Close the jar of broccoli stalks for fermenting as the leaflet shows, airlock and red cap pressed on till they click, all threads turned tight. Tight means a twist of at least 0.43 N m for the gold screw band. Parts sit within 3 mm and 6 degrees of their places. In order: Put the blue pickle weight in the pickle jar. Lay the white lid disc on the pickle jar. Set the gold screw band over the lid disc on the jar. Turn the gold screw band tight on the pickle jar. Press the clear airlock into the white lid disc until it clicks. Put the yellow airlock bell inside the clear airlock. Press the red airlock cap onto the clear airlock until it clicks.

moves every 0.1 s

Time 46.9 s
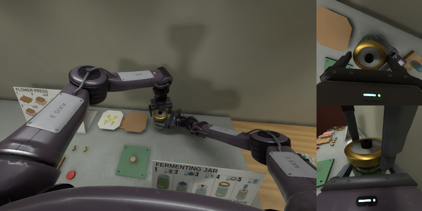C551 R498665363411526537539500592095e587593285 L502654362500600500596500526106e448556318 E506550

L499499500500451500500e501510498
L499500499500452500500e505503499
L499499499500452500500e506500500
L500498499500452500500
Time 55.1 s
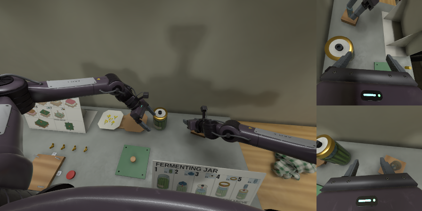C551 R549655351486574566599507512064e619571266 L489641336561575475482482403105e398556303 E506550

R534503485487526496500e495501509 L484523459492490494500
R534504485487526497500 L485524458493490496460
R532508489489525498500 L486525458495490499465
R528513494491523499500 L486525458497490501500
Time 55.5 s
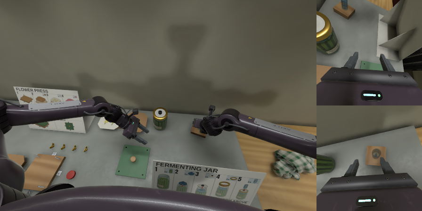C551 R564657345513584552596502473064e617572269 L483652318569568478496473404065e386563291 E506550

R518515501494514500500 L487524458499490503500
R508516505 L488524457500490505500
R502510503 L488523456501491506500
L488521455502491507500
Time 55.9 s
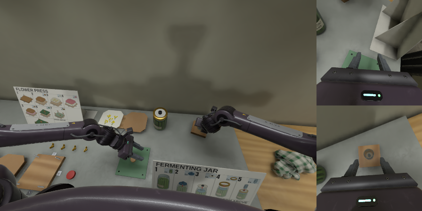C551 R569663346519587546592500462064e614575271 L477662300567573488512473405049e378565279 E506550

L488519454504491508500
L488517454505492509500
L488513454505492510500
L488509453506492510500
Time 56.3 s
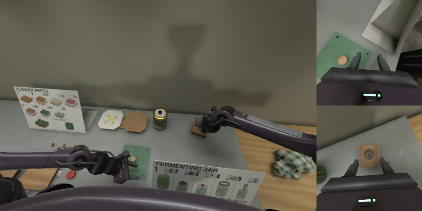C551 R569663347519587546592500462064e615575272 L472670280558582501528481406049e374566269 E506550

L488504452507493510500
L489499453507493510500
L491497457506494509500e498509484
L494499465506495508500e500517487
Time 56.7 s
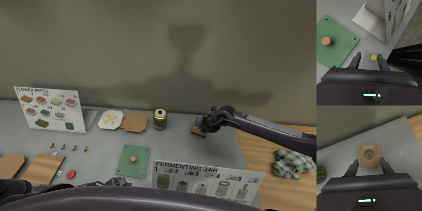C551 R569663347519587546592500462064e614575272 L467670260544589514539495408049e371567261 E506550

L499505481504497505500
L504511495
L505509502
hold
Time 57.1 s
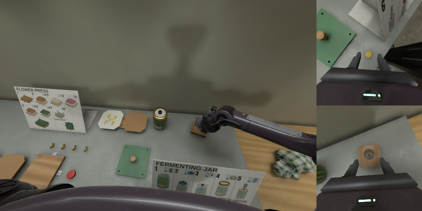C551 R569663347519587546592500462064e614575272 L467674256540590518541500409049e373575261 E506550

L500500499
hold
hold
hold
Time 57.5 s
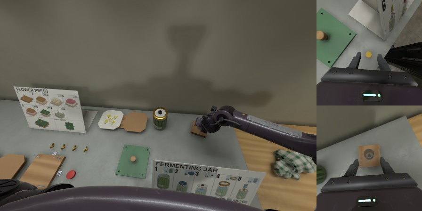C551 R569663347519587546592500462064e614575272 L467674256540590518541500409049e374575261 E506550

hold
L501500500
hold
L500500499
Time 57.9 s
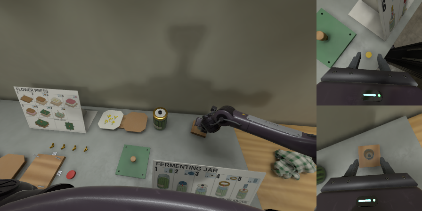C551 R569663347519587546592500462064e614575272 L468674256540590518541500409049e374575261 E506550

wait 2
R501505501
R502511504
R503517507
R504520509
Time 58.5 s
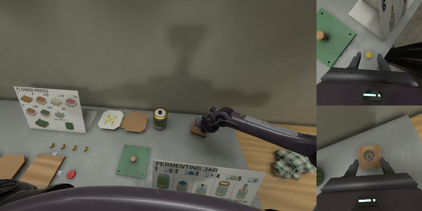C551 R569668349519587546592500462064e613577273 L468674256540590518541500409049e374575261 E506550

R505521509
R504519509
R503515508
R502511505500500500460
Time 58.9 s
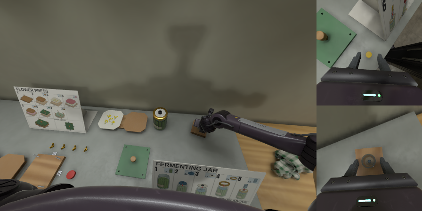C551 R571677353519587546592500462064e610580275 L468674256540590518541500409049e374575260 E506550

R502506502500500500460
R501502500500500500460
hold
R500500499
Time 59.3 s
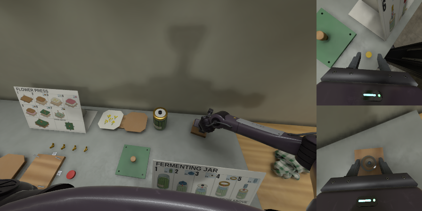C551 R572678354519587545592500462049e609581276 L468674256540590518541500409049e374575260 E506550

R500500499501500500460
R500499499500500500464
R500500499500500500500
hold
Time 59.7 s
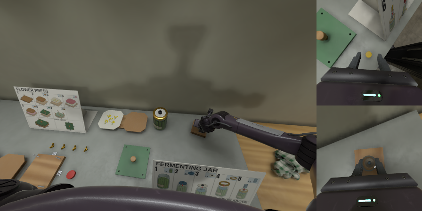C551 R572678354519587546592500462035e609581276 L468674256540590518541500409049e374575261 E506550

hold
R500491499
R499482499
R491473500500497500500
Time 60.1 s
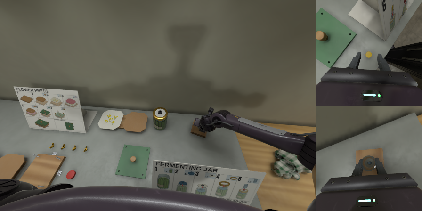C551 R571675354519587546592500462035e610579275 L468674256540590518541500409049e374575260 E506550

R479468500500492500500e501488506
R467467503500489500500
R460471504500488500500
R457472505500487500500
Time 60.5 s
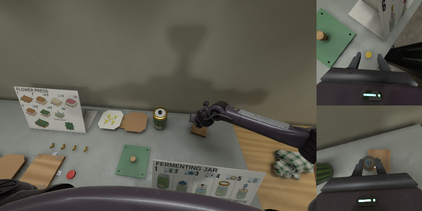C551 R559662356512587548597500476035e609575279 L468674256540590518541500409049e373575261 E506550

R457473505500487500500
R458473506500488500500
R457473506499488500500
R457472506500488500500
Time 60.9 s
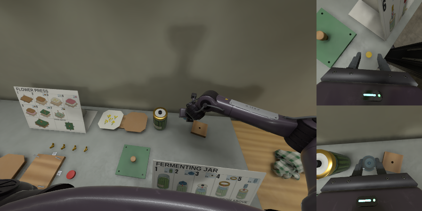C551 R540650359502587549600500495035e602573287 L468674256540590518541500409049e374575260 E506550

R458473506500488500500
R457474506500488500500
R457474506500488500500
R457475505500488500500e473488519
